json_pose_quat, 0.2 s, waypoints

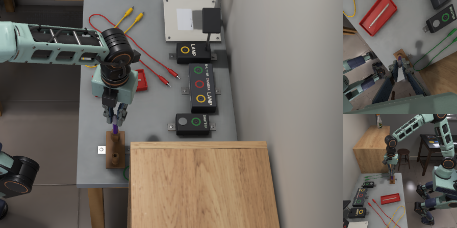R 478 160 116, 0 0 -100, 100 2 0, 13. Camera 719 -549 1356, -7 52 -85, 96 27 8
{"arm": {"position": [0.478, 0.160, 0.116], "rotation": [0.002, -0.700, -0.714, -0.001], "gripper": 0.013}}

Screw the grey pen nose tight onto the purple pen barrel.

{"arm": {"position": [0.478, 0.160, 0.115], "gripper": 0.024}}
